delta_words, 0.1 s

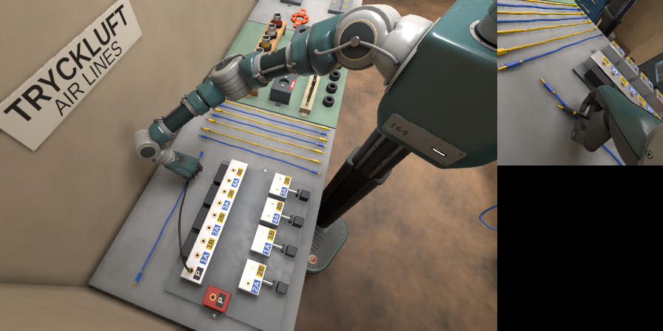R -213 795 406, -13 99 5, 99 13 -7, 7, tips 18 32 107, 18 63 108, 6 44 74, -10 40 66, -21 39 59. Base. Camera 821, 1 88 48, 100 -2 0

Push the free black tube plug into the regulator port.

R right 5 down 9 near 1 tipaway 1 ccw 1 open 1t499499500i500500500m500500500r500500500l500500500 B500500500
